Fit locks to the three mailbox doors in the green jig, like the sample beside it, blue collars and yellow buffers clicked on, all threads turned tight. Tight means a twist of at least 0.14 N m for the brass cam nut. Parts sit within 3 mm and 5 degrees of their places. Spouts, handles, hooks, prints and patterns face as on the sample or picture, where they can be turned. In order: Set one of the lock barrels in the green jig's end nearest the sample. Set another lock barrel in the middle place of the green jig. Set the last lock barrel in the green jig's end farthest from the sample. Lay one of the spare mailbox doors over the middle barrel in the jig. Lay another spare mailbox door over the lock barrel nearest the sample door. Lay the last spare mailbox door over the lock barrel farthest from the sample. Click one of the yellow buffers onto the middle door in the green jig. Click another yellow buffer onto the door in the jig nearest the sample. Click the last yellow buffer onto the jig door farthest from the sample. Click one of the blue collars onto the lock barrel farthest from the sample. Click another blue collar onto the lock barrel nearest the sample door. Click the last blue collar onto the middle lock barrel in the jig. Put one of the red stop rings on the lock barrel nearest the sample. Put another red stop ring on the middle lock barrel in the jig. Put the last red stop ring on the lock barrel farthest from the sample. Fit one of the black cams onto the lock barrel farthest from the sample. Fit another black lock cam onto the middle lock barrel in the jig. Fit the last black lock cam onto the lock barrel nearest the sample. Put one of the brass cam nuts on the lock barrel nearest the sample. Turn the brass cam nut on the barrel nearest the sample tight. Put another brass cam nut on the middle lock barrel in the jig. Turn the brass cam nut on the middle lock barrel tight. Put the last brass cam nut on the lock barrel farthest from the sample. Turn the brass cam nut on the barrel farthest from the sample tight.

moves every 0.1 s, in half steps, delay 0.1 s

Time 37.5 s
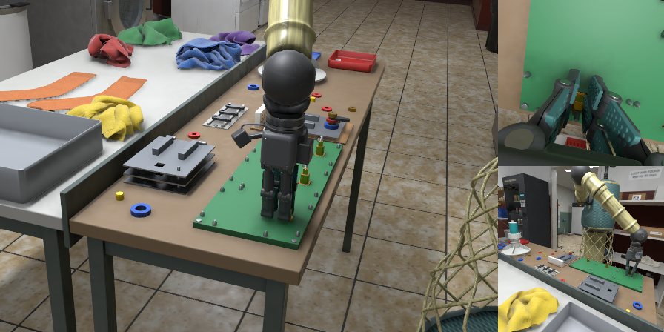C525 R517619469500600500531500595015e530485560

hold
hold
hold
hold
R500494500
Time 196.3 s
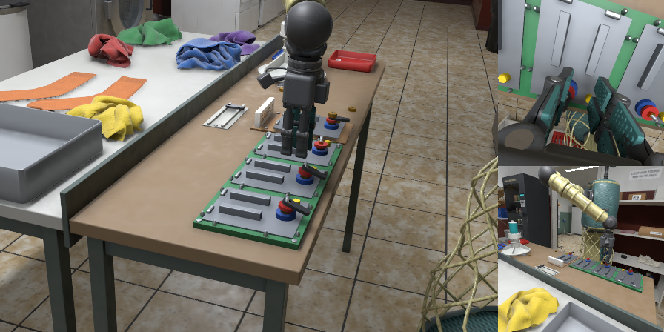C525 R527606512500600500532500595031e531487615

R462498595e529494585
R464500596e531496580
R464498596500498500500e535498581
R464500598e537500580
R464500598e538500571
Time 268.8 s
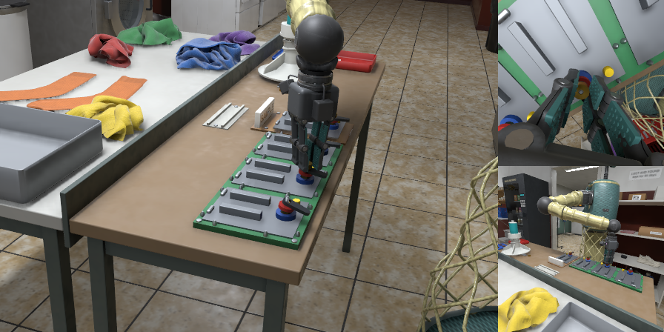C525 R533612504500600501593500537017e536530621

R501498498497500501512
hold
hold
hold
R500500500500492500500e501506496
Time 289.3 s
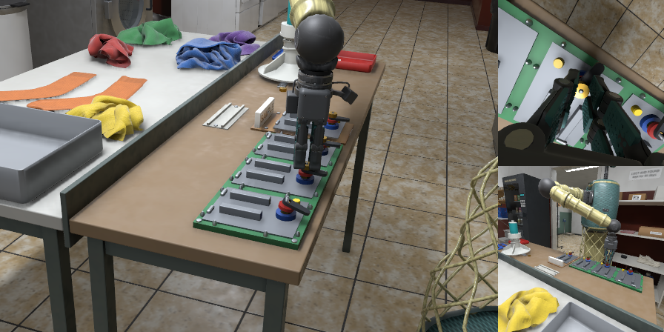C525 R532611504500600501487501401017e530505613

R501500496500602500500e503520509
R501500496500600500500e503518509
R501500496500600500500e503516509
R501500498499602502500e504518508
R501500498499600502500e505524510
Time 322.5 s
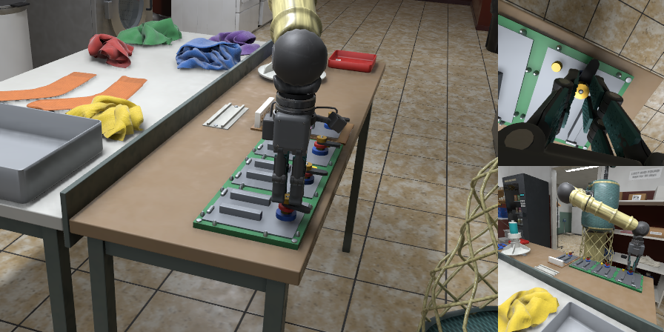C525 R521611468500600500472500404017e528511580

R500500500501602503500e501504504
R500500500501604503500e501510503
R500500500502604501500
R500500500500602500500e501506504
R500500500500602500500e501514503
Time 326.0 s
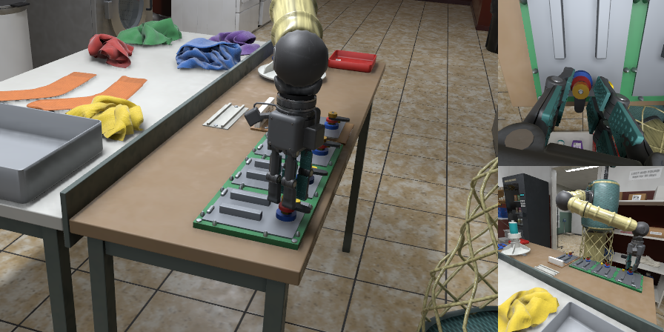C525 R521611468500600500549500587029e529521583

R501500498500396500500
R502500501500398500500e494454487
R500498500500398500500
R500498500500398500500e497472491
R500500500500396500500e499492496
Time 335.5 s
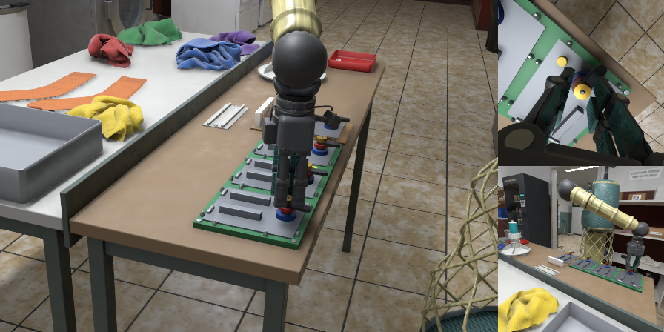C525 R521612468500600500519500402029e527507578

R500500500498400499500e500496500
R500498500500414500500
R500500500500430500500e500498500
R500500500500458500500
R502502501500484500500
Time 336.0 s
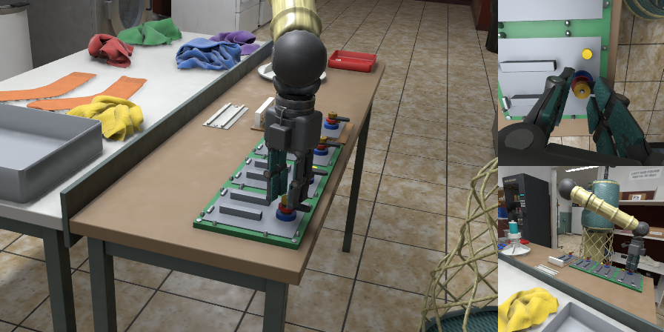C525 R521612468500600500583500445029e527506578

hold
hold
R500498500500502500471
hold
hold
hold
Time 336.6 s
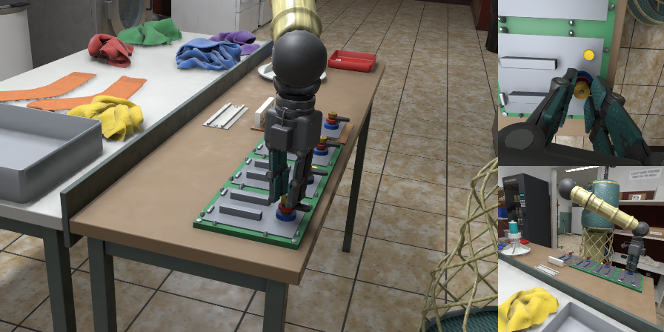C525 R521611468500600500585500447017e527506578

R500500500500502500500
R500500500500524500500
R500500500500552500500e500504500
R500500500500578500500e500506506
R500500500500594500500e500506506
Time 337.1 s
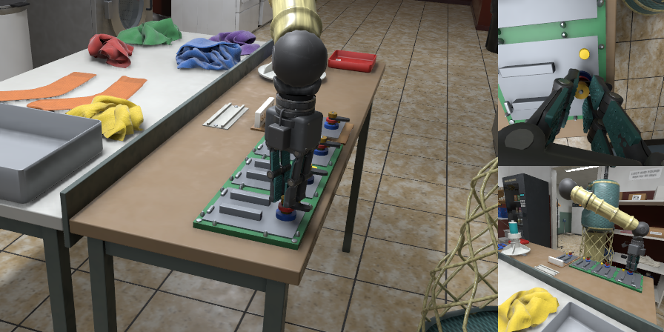C525 R521611468500600500573500432017e527506578

R500500500500600500500e500506500
R500500500502602501500e501504504
R500500500502602501500e501504504
R500500500502604501500e501506504
R499500502500604500500e500506500
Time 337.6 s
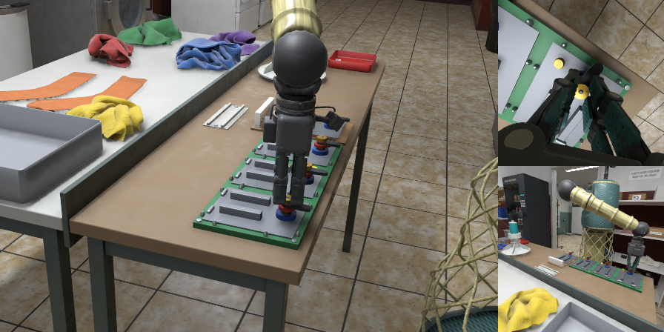C525 R521611468500600500488500401017e527507578

R499500502502602501500e501506504
R499500502502602501500
R500500500502602501500e500502500
R500500500502602501500e501510504
R500500500501602503500e501508504
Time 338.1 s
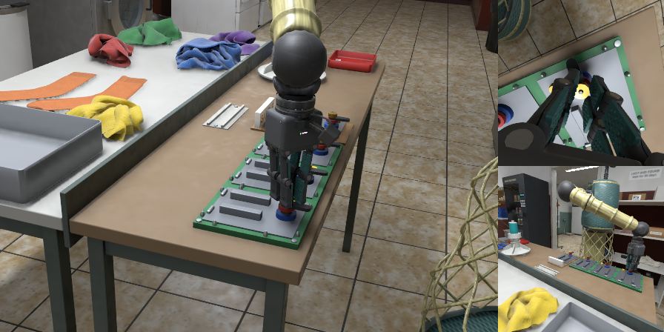C525 R521612468501600500411500455017e528509579

R499500502502604501500e501506504
R499500502502604501500e501506504
R500500500502602501500e501506498
R500500500502602501500e501506498
R500500500502604501500e501510503
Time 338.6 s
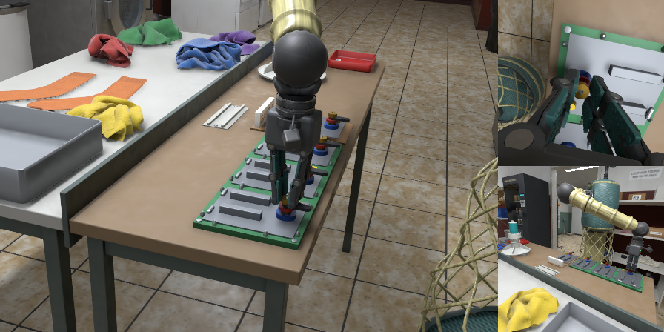C525 R521612468500600500413500549017e528511580

R499500502502602501500
R499500502502602501500e501506504
R500500500502604501500e501512503
R500500500502604501500
R500502500500592500500e501510503
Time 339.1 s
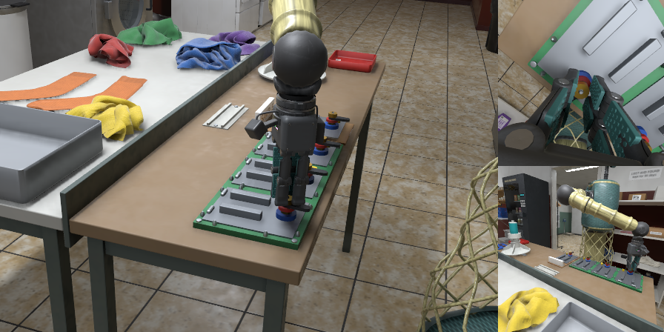C525 R521612468500600500490500600019e528514581

R500502500500574500500
R500500500500544500500
R500500500500518500500
hold
hold
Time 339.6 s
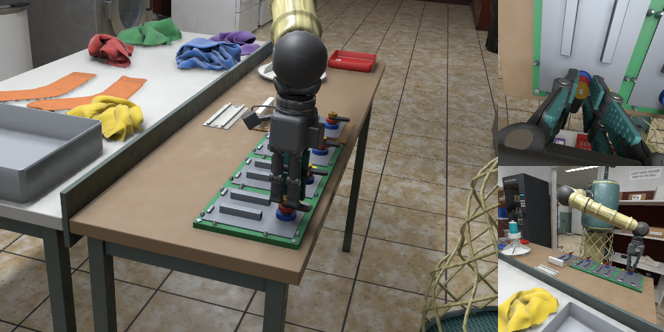C525 R521612468500600500541500591017e528514581

R500500500500496500500
R500500500500488500500e500504500
R500500500500484500500
R500502500500482500500
hold
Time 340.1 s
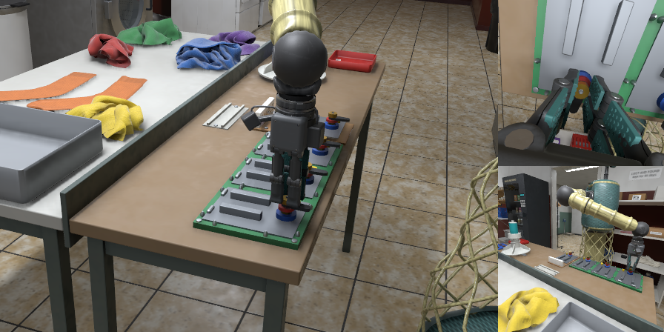C525 R521612468500600500535500594017e528515581

hold
hold
R501500498500498500511
hold
hold
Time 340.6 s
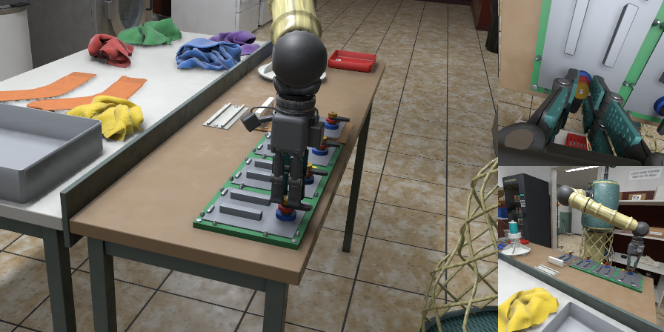C525 R521612468500600500530500595021e528514581

R500500500
hold
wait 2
R501488498500500500531
R502472501e499490504
R502448501e498478508
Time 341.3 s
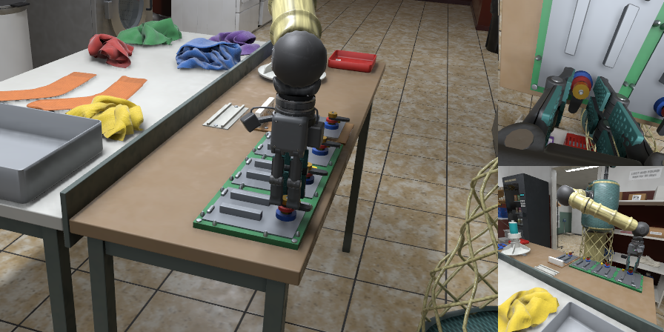C525 R521611468500600500530500596029e528514581

R504430499e496462511
R511420497e496458505
R521420494e497460501
R526432492e498462499
R526452492e499470497
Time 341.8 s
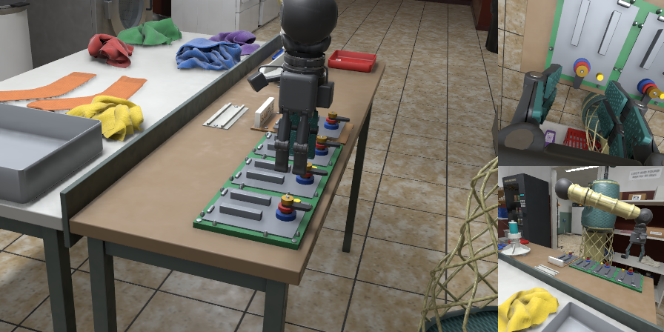C525 R524592468500600500530500596059e527504583

R519470494e497486497
R512480496
R505492497
hold
hold
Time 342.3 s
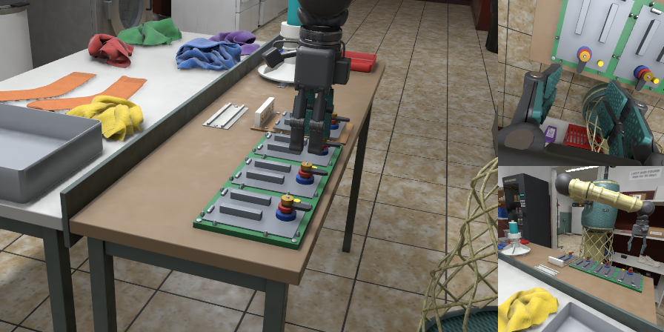C525 R528584466500600500529500596059e527500583

hold
hold
hold
hold
hold
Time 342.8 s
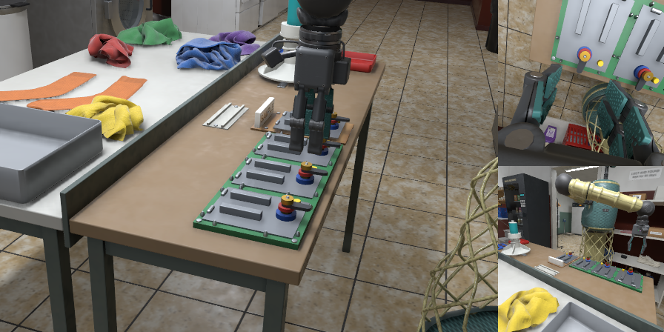C525 R528584466500600500530500596059e527500583

hold
hold
hold
hold
hold
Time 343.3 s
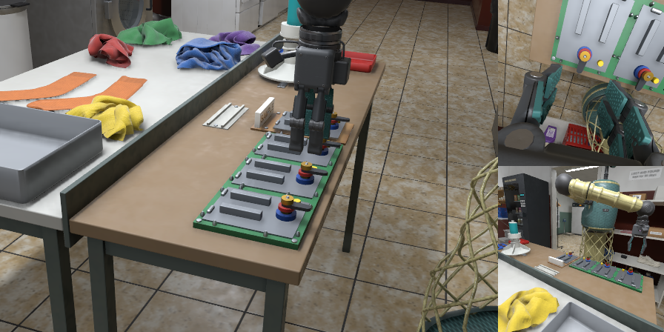C525 R528584466500600500530500596059e527500583

done
